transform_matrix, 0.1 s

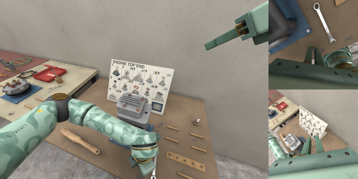R 493 -231 472, 59 40 -70, 57 -82 2, 15. L 295 -21 42, -2 4 -100, -88 -48 0, 9. Base. Head 0 41. Camera 181 1 567, 75 0 -66, 0 -100 0
right matrix: 0.565 0.572 0.594 0.493 0.408 -0.820 0.401 -0.231 0.717 0.015 -0.697 0.472; gripper: 0.015
left matrix: 0.478 -0.878 -0.017 0.295 -0.877 -0.478 0.036 -0.021 -0.040 -0.002 -0.999 0.042; gripper: 0.009
base: 0.000 0.000 0.000
head: 0.001 0.722

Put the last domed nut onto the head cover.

right matrix: 0.565 0.572 0.594 0.493 0.408 -0.820 0.402 -0.232 0.717 0.015 -0.697 0.471
left matrix: 0.490 -0.868 -0.085 0.263 -0.856 -0.497 0.139 -0.043 -0.163 0.005 -0.987 0.076; gripper: 0.000
